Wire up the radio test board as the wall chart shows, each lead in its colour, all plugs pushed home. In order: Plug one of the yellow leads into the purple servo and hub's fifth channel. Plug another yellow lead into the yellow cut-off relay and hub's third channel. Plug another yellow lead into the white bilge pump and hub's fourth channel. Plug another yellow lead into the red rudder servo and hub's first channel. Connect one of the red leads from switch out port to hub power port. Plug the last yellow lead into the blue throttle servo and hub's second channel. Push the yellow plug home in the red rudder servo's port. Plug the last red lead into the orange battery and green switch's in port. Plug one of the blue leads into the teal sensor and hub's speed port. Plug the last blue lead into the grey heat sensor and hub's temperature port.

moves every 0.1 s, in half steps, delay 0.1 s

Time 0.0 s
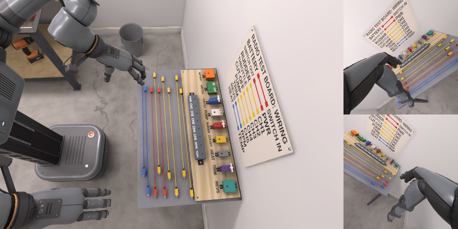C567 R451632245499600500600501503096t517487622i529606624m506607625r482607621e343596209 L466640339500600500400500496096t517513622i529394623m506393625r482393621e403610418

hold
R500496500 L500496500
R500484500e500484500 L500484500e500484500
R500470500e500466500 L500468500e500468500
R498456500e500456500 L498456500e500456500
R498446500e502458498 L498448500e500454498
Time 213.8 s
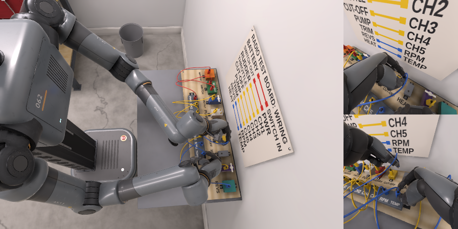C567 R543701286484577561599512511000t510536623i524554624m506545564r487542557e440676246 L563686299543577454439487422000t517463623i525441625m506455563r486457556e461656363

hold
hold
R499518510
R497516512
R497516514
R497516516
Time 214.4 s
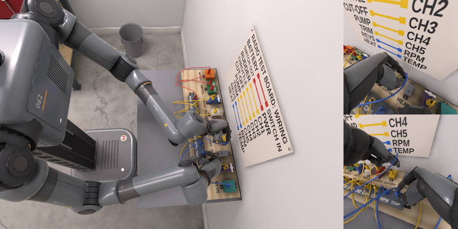C567 R543701286484578561599513511000t510537622i524554624m506545564r487542557e440676246 L563686299543578454439487422000t517463623i525441625m506455563r486457556e461656363

hold
R499518514
R499518510
R497518508
R500518506
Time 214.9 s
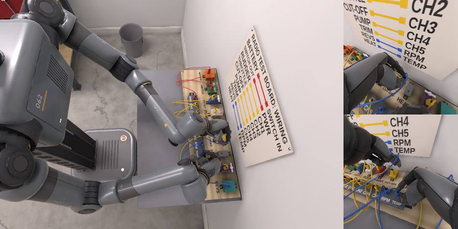C567 R542702287484578561599512511000t509537622i524554624m506545564r487542557e439676247 L563686299543578454439487422000t517463623i525441625m506455563r486457556e461656363

R504518506
R503518508
R503512510
R499514512
hold
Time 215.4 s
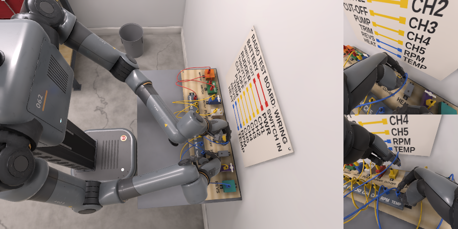C567 R543702287483578561599513511000t509537622i524554624m506545564r487542557e439676247 L563686299543578454439487422000t517463623i525441625m506455563r486457556e461656363

R499514510
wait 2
R500508506
R500504502r500501500
R500504502t510517494i499485492m500499502r500500502
Rt507503499i500499498m500500506r500498506
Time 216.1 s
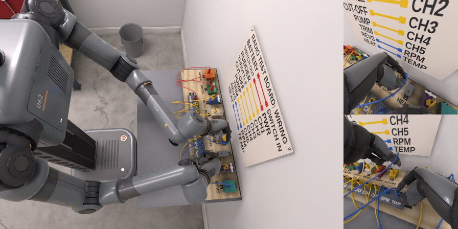C567 R543702287483578561599513511000t509537622i524554624m506545564r486543557e439676246 L563687300543578454439487422000t517463623i525441625m506455563r486457556e461656363

Rt505493501i501509500m500499510r500499507
R500502504t505491501i501510501m500500509r500499506
Rt507491501i501509501r500499505
Rt506494501i500504501m500500502
Rt505496501
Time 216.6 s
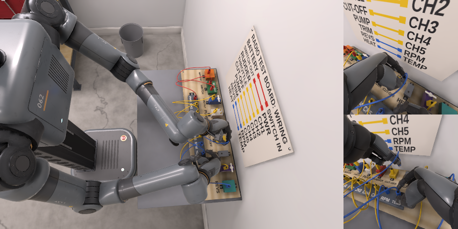C567 R543703287483577561599513511009t515528623i525565625m506544575r487540565e439676247 L564687300543578454439487422000t517463623i525441625m506455563r486457556e461656363

R500498498t501500500i500499500
R505492488500498500500t498502500 L498500496500496500500
R510482475500496500500t498503500 L499500492500494500500
R515468457500494500500 L497502484500492500500
R518458441500494500500 L497506480500490500500e508484478
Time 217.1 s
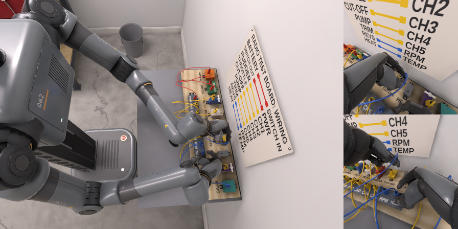C567 R544700284482577561598513513010t517527624i525565625m506544575r487540567e442674244 L563687299544578455441487420000t517463623i525441625m506455563r486457556e461656360

R521456429500494500500 L496510476500488500500t501489496i499512495e510480477
R521456423500492500500 L498514478500488500500e510480475
R521456421500492500500 L495518480500488502500e506484472
R519460421498494500500 L497518484500488502500e504484472
R517470433498494500500 L497518488500488500500e502486476
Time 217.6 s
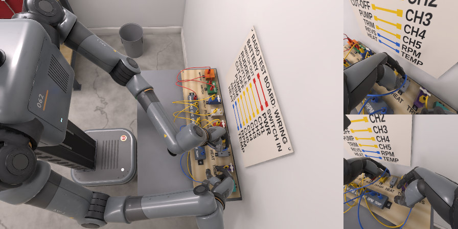C567 R549688264478577560597513519010t517528624i525565625m506544575r487540567e450666235 L563690293548578460451487414000t514463623i525442624m506455563r486457556e463651353

R512480449500492500500 L498514494500488500500e503486480
R508490468500494500500 L498508498500490500500e503488486
R505498482500496500500 L498504500500494500500e505490492
L498502500500496500500e504492498
L500500502e506494500
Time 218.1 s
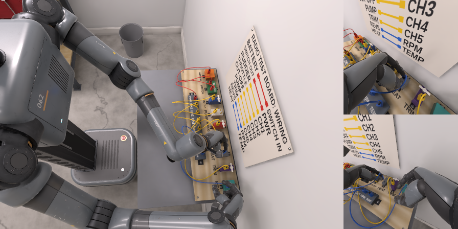C567 R552685254475577558596513524010t517528624i525565625m506544575r487540567e454662232 L562693292552578464458487410000t514463623i525442624m506455563r486457556e464648350

R498502500 Le504496502
hold
R500500500
hold
L500502500500500502500
L500508498493494508500e505490492
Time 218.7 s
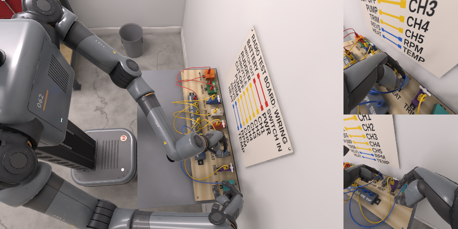C567 R552685254475577558596513524010t517528624i525565625m506544575r487540567e454661232 L562693292552578465459487410000t514463623i525442624m506455563r486457556e465647350

L502512496487490513500e509480487
L502510496487488513500t504488496i499513496e507480486
L502506500491490509500t504485495i499515494e507484488
L500502500496494506500t504487496i499513495
Lt504489497i499511496
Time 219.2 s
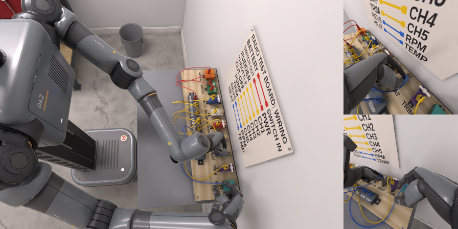C567 R552685254475577558596513524010t517528624i525565625m506544575r487540567e454662232 L563695291548579462468476408000t514462623i524442625m506455563r486457556e466643347

hold
hold
L500502502e505494510
L500504502498500500500e507494515
L500508502e503496510
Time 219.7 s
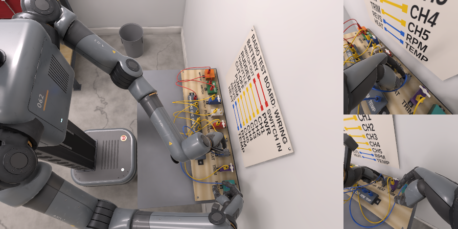C567 R552685253475577558596513524010t517528624i525565625m506544575r487540567e454662232 L563696291548579462468475408000t514463623i524442625m506455563r486457556e467642348

L502510502498500500500e504496502
L504512502498500502500e502494502
L504516504496500502500t504486495i499514494e504498502
L506518504t504483494i499517493e502498502
L504520504498500504500t504481493i498519492e500498498
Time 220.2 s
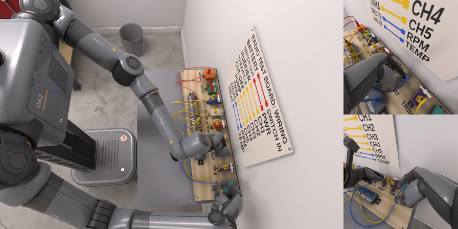C567 R552685254475577558596513524010t517528624i525565625m506544575r487540567e454661232 L563698292548578460468472409000t514463623i524443624m506455563r486457556e468641349

R502502500 L504516502t505478491i498520491e502494496
L502514502t506476490i498522489e500494500
L500514502t507475490i498522489e500496500
L498516502500500502500e502498500
Le502498502
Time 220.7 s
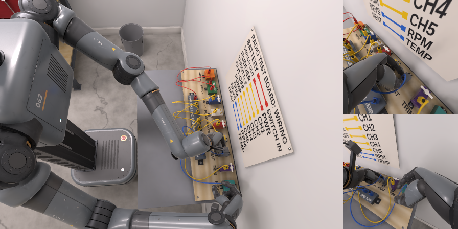C567 R551685254475577558596513524010t517528624i525565625m506544575r487540567e454661232 L563699292547578459468471410000t510462623i524445624m506455563r486457556e469640350

L504516504
L506516506e502496498
L508516507e500494496
L508516505e500494494
L506516502e501494492
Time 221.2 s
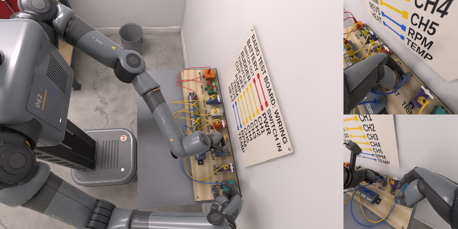C567 R551685253475577558596513524010t517528624i525565625m506544575r487540567e454662232 L564699292547578458468471410000t509463623i524446623m506455563r486457556e470639350

L504516502e500494496
L502516504e500496498
Le500500498
hold
hold
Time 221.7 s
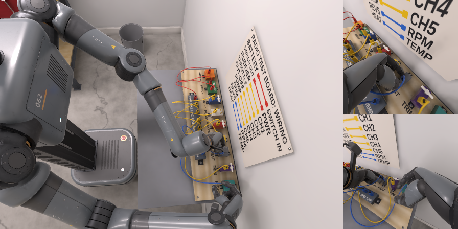C567 R551685254475577558596513524010t517528624i525565625m506544575r487540567e454661232 L564700292547578458468471410000t509462622i524447623m506455563r486457556e471637351

hold
L506514502
L508512503
L510512501e499492486
L510514501e499490486
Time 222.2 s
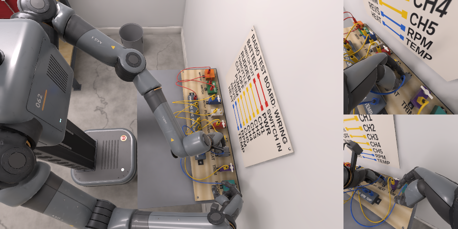C567 R551685254475577558596513524010t517528624i525565625m506544575r487540567e454662232 L564700291547578458468470410000t508462622i524447623m506455563r486457556e471636350

L508514505e501492492
L505512508e502496502
L503510508e502496502
L502510504e502496498
L502512502e500496494
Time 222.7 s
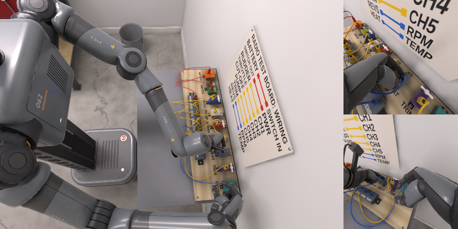C567 R551685253475577558596513524010t517528624i525565625m506544575r487540567e454661232 L564700291547578458468470410000t508462622i524447623m506455563r486457556e472634350

L504512500e499496490
Le497496488
L506514502
hold
L506514504
